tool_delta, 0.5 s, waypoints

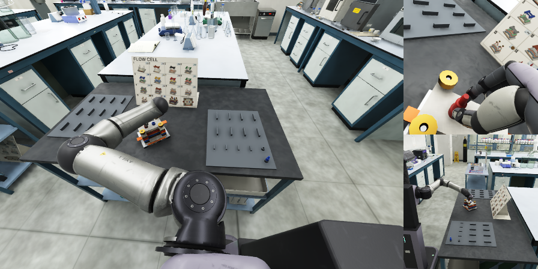R -283 491 504, -39 91 -14, -38 -2 92, 3, tips 12 28 104, 13 49 106, 5 38 53, -8 36 47. Base. Head -86 49. Camera 599, 0 75 66, 100 0 0

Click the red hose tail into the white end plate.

R500500500500500500508t500492500i499508500m500500501r500499501 B500500500 E500500
